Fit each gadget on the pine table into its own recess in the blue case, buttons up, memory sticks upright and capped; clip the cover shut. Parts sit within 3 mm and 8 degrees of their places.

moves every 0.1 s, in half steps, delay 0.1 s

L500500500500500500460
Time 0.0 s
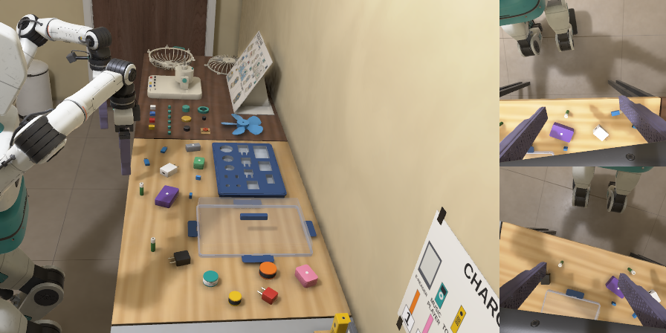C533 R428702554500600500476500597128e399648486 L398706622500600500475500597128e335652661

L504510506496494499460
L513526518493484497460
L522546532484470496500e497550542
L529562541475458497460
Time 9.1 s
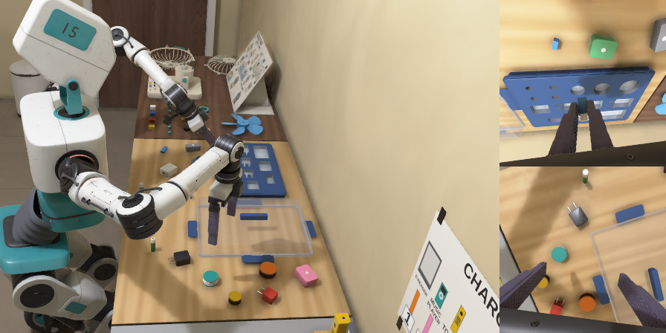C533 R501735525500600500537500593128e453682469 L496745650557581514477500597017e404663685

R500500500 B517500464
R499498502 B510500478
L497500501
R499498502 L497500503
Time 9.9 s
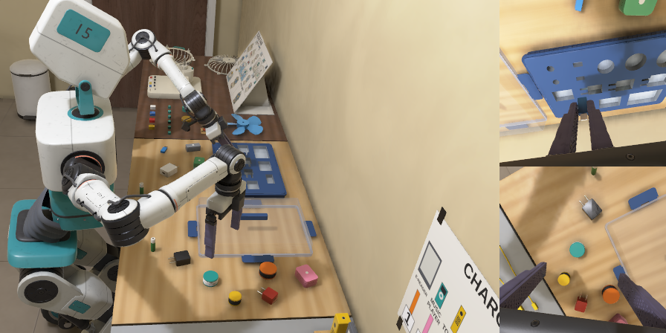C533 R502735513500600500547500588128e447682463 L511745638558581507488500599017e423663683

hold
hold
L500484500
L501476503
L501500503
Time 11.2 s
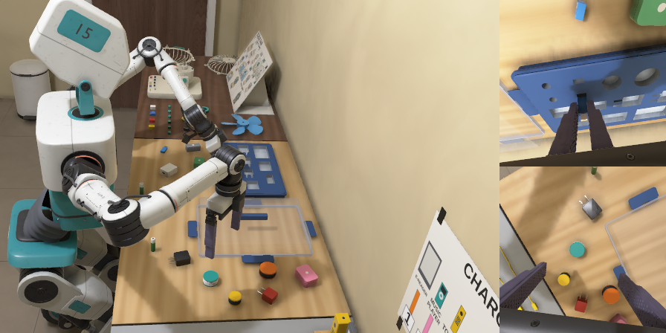C533 R502735513500600500547500588128e447682463 L512758638558581507489500599017e427669683

hold
hold
L501504503
L503508503500498500500
L501510503
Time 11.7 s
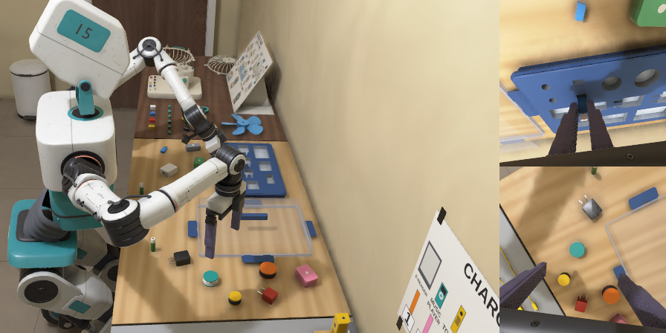C533 R502735513500600500547500588128e447682463 L512759639558581507488500599017e427669683

L500510500
L500510500
L500512500
L500516500e506520507
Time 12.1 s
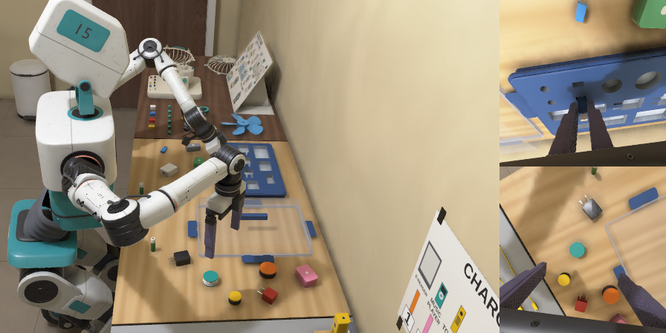C533 R502735513500600500547500588128e447682463 L512760639559581508488500599017e428670683

L500502500e500500500
hold
hold
hold
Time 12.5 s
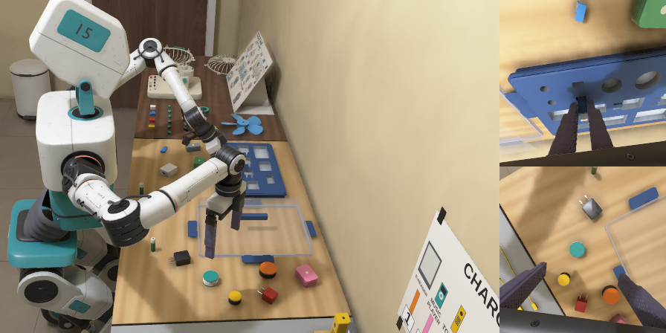C533 R502735513500600500547500588128e447682463 L512760639558581508488500599017e428670683

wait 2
L500498500
L500494500
L500492500
L500492500
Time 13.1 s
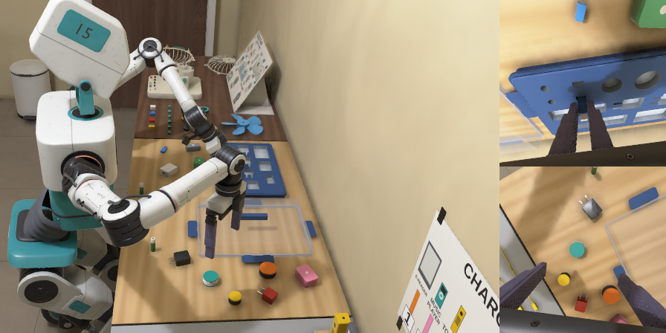C533 R502735513500600500547500588128e447682463 L512759639558581507488500599017e428670683

hold
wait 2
L501500498
L500504496498500499500
L499506497
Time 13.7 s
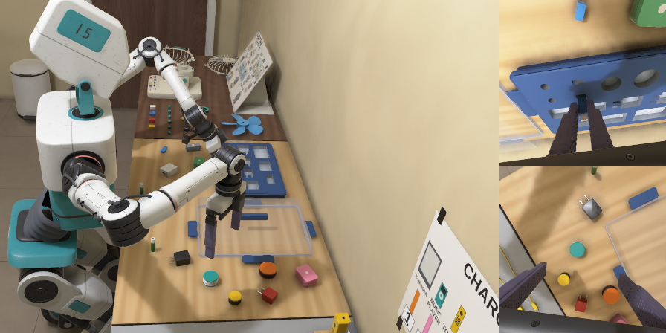C533 R502735513500600500547500588128e447682463 L512758639558581507488500599017e428669683

L498508499
L500510500
L500512500
L500510500
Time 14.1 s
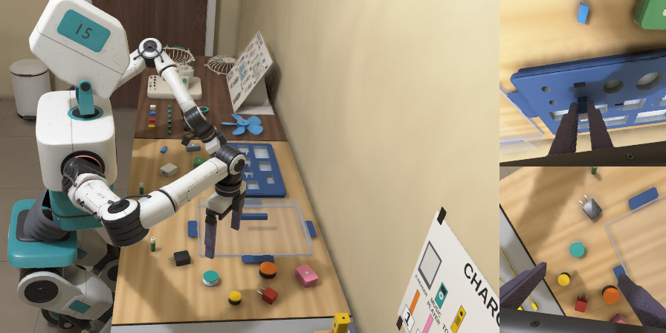C533 R502735513500600500547500588128e447682463 L511760638558581507488501599017e428670683

L500510500
L500510500
L500510500
L500508500
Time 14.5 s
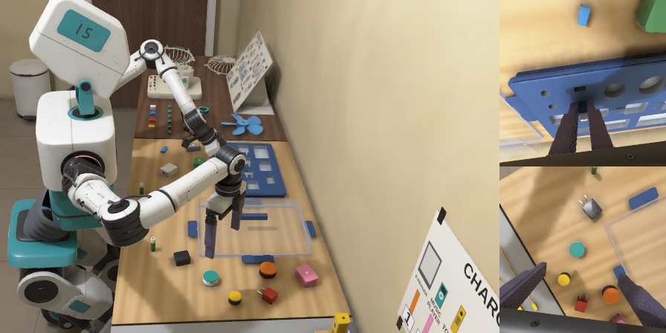C533 R502735513500600500547500588128e447682463 L511762638558581507488501599017e429672683

hold
hold
hold
L500500500500500500519
hold
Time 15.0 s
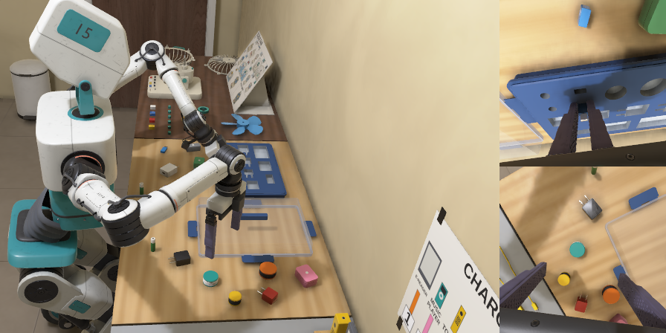C533 R502735513500600500547500588128e447682463 L511763638558581507488501599017e429672683

hold
hold
hold
hold
L499490502
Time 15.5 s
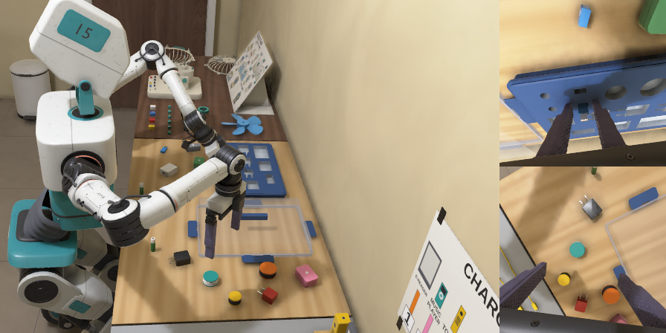C533 R502735513500600500547500588128e447682463 L511763638558581507488501599036e429672683

L497472503
L489462506491492501500
L480468512480480503500
L469480520468468505500
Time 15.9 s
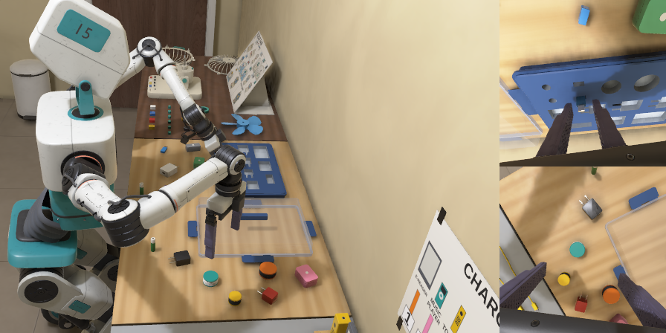C533 R502735513500600500547500588128e447682463 L510757639558581506483505598036e426670685

L458486527457456507500
L454492530451450509500e447510555
L454496530450446513500e446514550
L455498528451444516500e448518546
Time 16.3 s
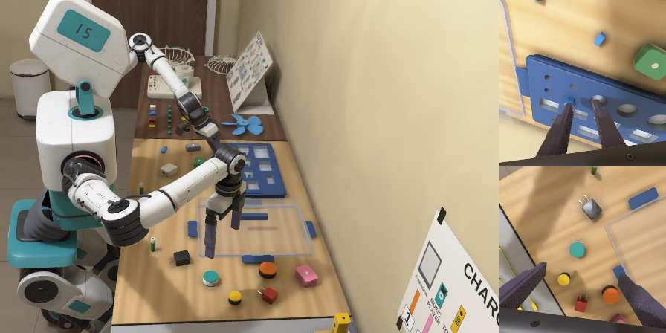C533 R502735513500600500547500588128e447682463 L501755645552585497451533580036e417671696

L455500528453444516500e449520543
L460500527452444518500e451520539
L460502525453444521500
L460502525457442522500
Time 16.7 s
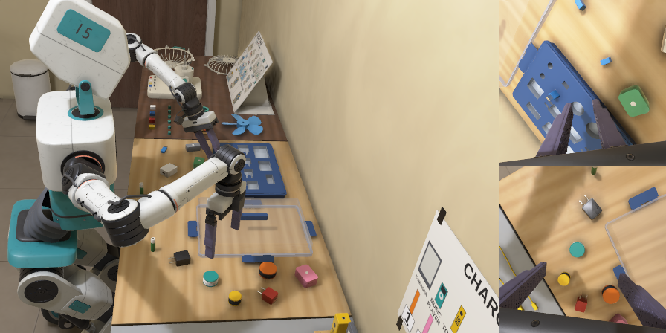C533 R502735513500600500547500588128e447682463 L491754651545588485419547536036e405676705

L460502525458442525500
L463500524460444527500
L463500524461442528500
L463500524463442531500e465510512
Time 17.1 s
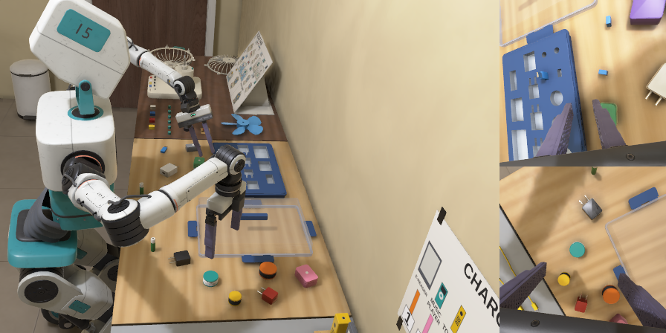C533 R502735513500600500547500588128e447682463 L483755657536590475407532483036e396681711

L463500524464442531500
L464500522467442535500
L465500523469442537500
L465502523469442537500e477522510
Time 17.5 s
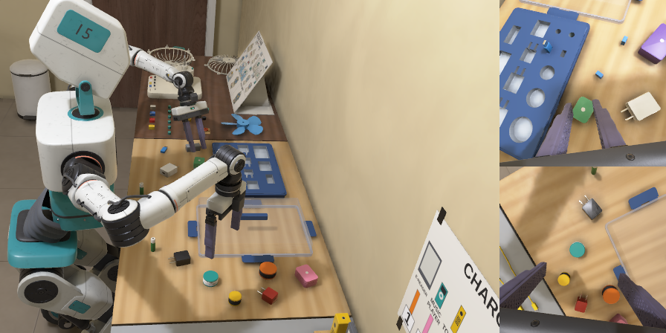C533 R502735513500600500547500588128e447682463 L474754662527590465421499438036e388683714

L463502524472444539500e477524510
L463500524473444541500e478512507
L463500524475444544500
L464500522476444545500e485516505
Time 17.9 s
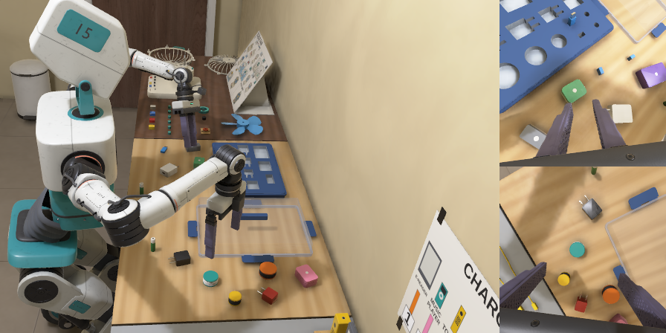C533 R502735513500600500547500588128e447682463 L466755667517588455461464415036e383687716

L463502524478444545500e483522506
L463502524481444549500
L460500525483446551500
L460500525484448552500e490512503
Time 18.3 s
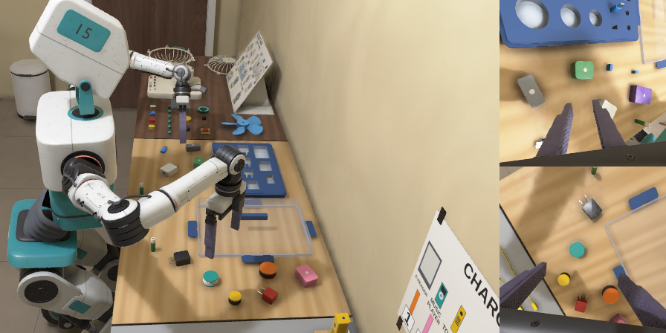C533 R502735513500600500547500588128e447682463 L458755673507584446515446417036e379691717

L460502525486448553500e490514503
L458504527488448553500
L457506528489450556500
L458512527492452555500e495514502
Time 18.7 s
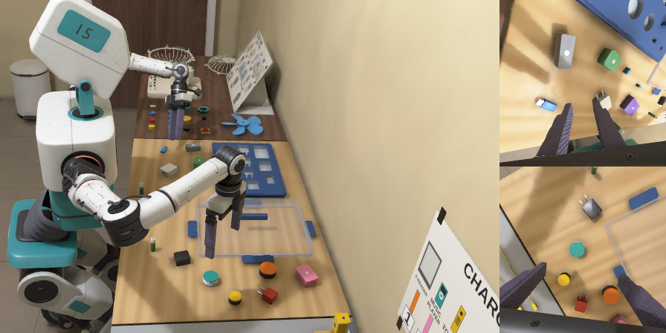C533 R502735513500600500547500588128e447682463 L449755679498579439565455439036e376693718

L460520525494456554500
L466526521496460550500
L475532516496468544500
L484532509498476533500e515514501
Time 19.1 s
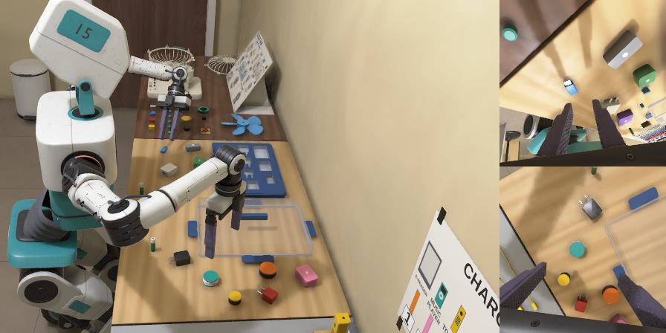C533 R502735513500600500547500588128e447682463 L441760684489573433593484467036e375696718

L492528505500482523500e508514501
L497518503501490515500
L500508500502496507500
hold
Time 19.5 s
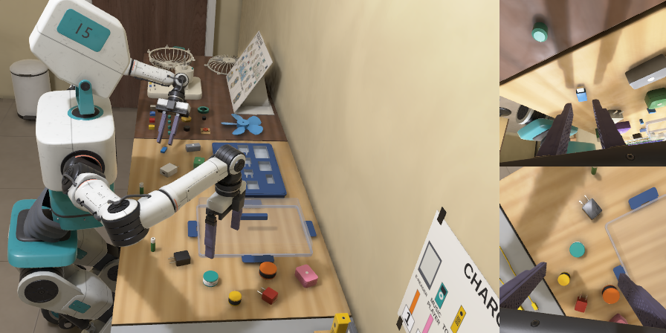C533 R502735513500600500547500588128e447682463 L439765685485570431598500478036e378698718

hold
L501510503
L501520503
L499524502
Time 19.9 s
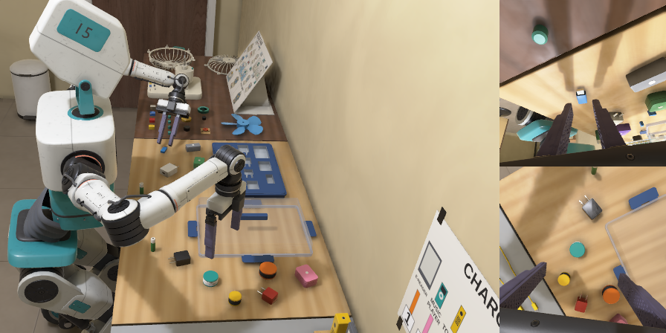C533 R502735513500600500547500588128e447682463 L439767685485571431598500479036e378698718

L499522502
L500514500
hold
L500500500
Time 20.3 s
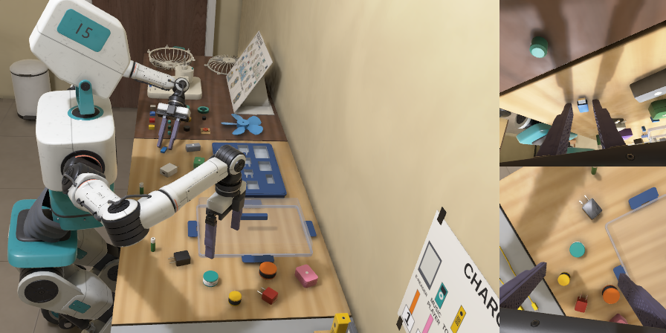C533 R502735513500600500547500588128e447682463 L439770685485571431598500479036e379699718

hold
L500500500500500500472
hold
hold
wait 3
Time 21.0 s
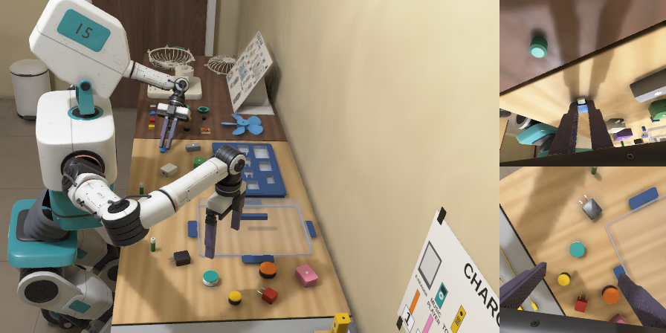C533 R502735513500600500547500588128e447682463 L439770685485571431598500478017e379699718

L502496501
L502478501501502498500
L503458497501502492500
L510444491505504482500
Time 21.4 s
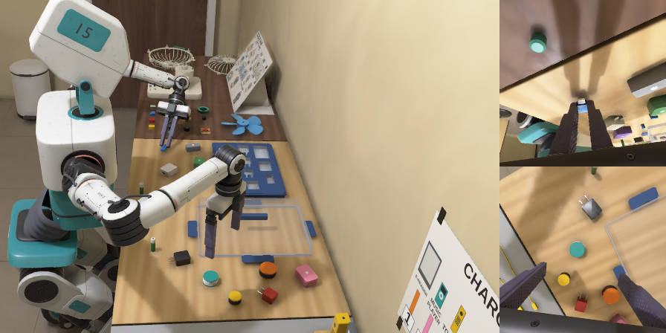C533 R502735513500600500547500588128e447682463 L440767685485571431597499478017e379699718

L521438484509508471500
L539446472512512464500
L553460462516516459500
L567476453520520452500
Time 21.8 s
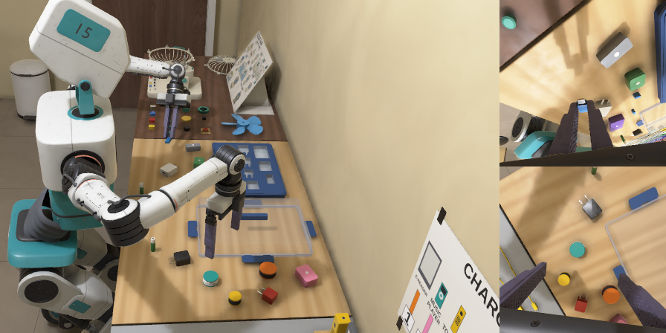C533 R502735513500600500547500588128e447682463 L446755681498578438593478470017e373697718

L576488446525522445500
L580496443532522444500e510482497
L580500443537524443500
L577500444540526447500
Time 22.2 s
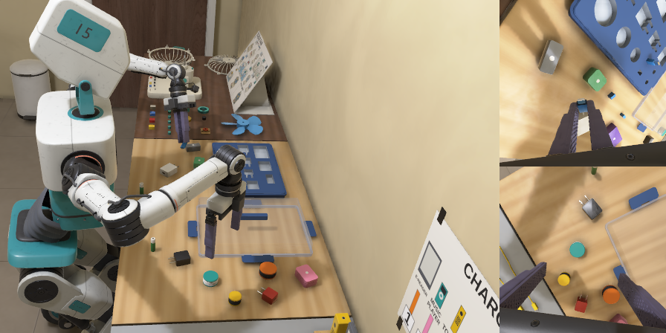C533 R502735513500600500547500588128e447682463 L462753669522586455572454447017e374694718

L577500444543526450500
L579500445548526452500
L580500443551526455500
L582500442554526461500
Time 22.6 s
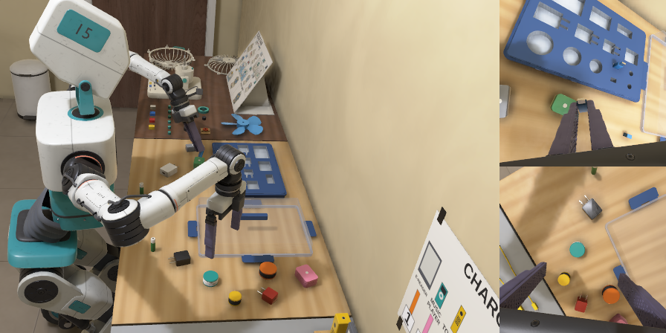C533 R502735513500600500547500588128e447682463 L479753656547586478541457419017e385688716

L583502440554524465500
L580502443549520472500e618464432
L573504449543516476500e607474428
L558510460534510483500e585488434
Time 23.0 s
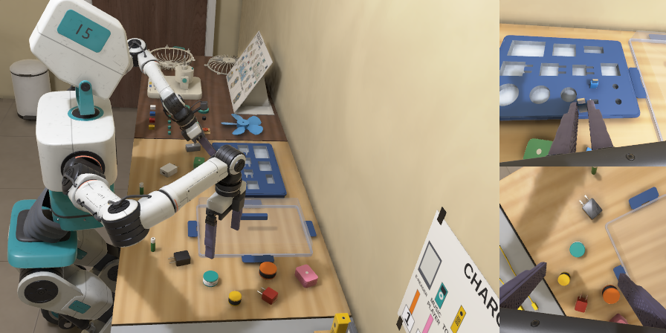C533 R502735513500600500547500588128e447682463 L497753643564577499517485403017e410680705

L543518472524506488500e562500449
L525522484514504492500
L511524494506502496500
L502518501
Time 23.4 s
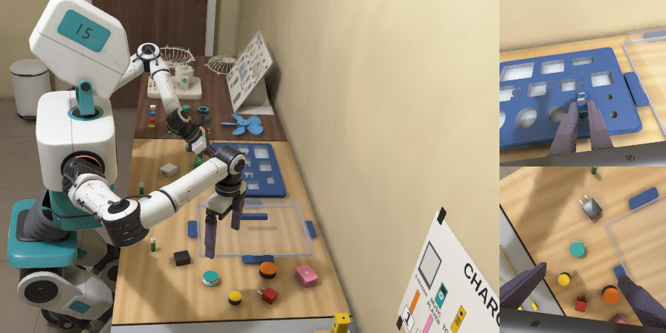C533 R502735513500600500547500588128e447682463 L505757637570571508512499401017e424679693

hold
hold
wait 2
L496502500502500501500
L494502500
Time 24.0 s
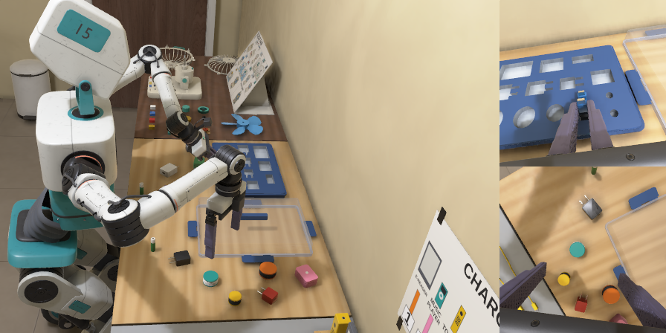C533 R502735513500600500547500588128e447682463 L505758638571570508512499401017e425680693

L492502499
L492502499
L492502499
L492502499
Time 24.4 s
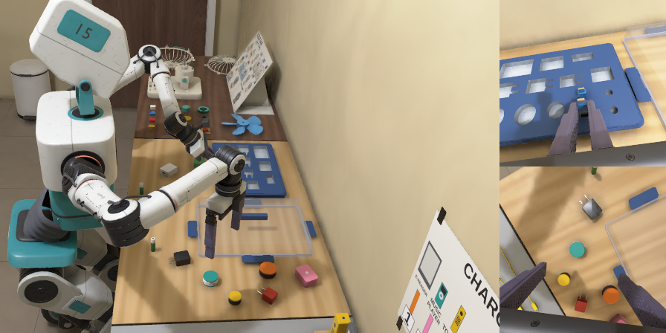C533 R502735513500600500547500588128e447682463 L503759637570570509512500401017e425680693

L496502500
L497504501499500502500
L499506502
L500508500
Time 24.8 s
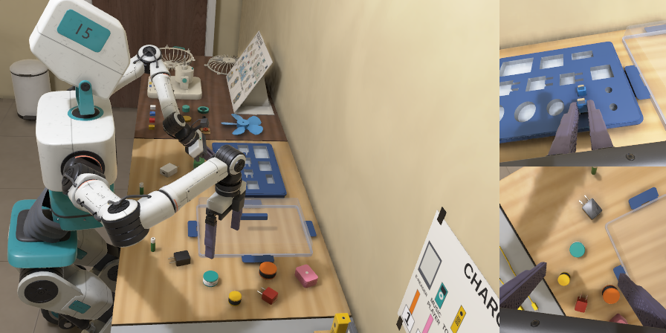C533 R502735513500600500547500588128e447682463 L502759637570571508512500401017e425681693

L500510500
L500510500
L500508500
L500508500
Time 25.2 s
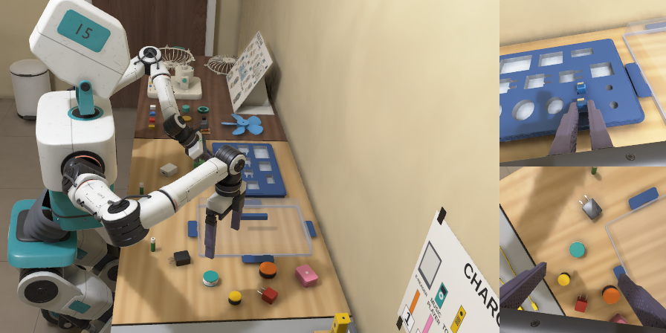C533 R502735513500600500547500588128e447682463 L502761637570571508512500401017e425682693

L500508500
L500508500
L500506500
hold
